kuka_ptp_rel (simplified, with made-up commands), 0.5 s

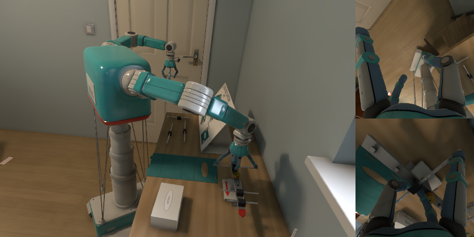R joints 56 98 -85 95 101 -57 130, 354 -585 111, 0 0 -100, -56 -83 0, 13, tips 0 -13 122, 88 0 116, 0 13 123, -85 0 117. L joints 77 68 -74 98 -86 85 18, 479 317 218, -1 0 -100, 88 -47 -1, 54, tips 0 34 123, 96 0 109, 0 -34 123, -95 0 110. Torso joints 462. Base. Camera -282 -1145 780, 44 76 -49, 88 -48 5

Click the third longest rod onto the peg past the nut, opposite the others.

R: PTP_REL {A1 -1.14, A2 -1.40, A3 -0.35, A4 -1.23, A5 -0.21, A6 1.40, A7 -0.21}
R: GRIP(0.5)
L: PTP_REL {A1 0.14, A2 -0.30, A3 -0.04, A4 -0.25, A5 -0.01, A6 0.16, A7 0.07}
